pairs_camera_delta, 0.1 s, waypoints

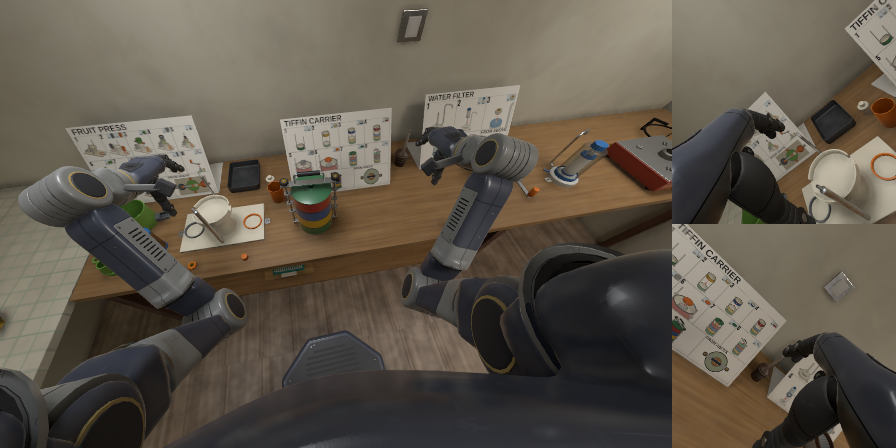R 244 -168 594, 4 22 98, -21 -95 22, 96, tips 15 -12 123, 23 104 125, 7 106 126, -10 40 66, -22 39 60. L -395 -85 548, -10 30 95, 11 95 -29, 96, tips 15 12 123, 24 -106 124, 6 -106 125, -10 -40 66, -21 -39 60. Base. Camera 744, 0 -54 -84

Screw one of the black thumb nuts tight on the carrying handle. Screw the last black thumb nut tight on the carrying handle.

R: position x=+0 y=+0 z=+0 rotation rx=-0.1 ry=+0.0 rz=+0.1 thumb thumb_x=+0 thumb_y=+1 thumb_z=+0 index index_x=+0 index_y=+1 index_z=-1 middle middle_x=+0 middle_y=+0 middle_z=+0 ring ring_x=+0 ring_y=+0 ring_z=-1 little little_x=+1 little_y=+0 little_z=-2 | L: position x=-34 y=+28 z=-23 rotation rx=+2.5 ry=-3.9 rz=-2.0 thumb thumb_x=-1 thumb_y=+1 thumb_z=+0 index index_x=+0 index_y=+0 index_z=+0 middle middle_x=+0 middle_y=+1 middle_z=+0 ring ring_x=+0 ring_y=+0 ring_z=+0 little little_x=+0 little_y=+0 little_z=-1 | base forward=+0 left=+1 turn_left=+0.0
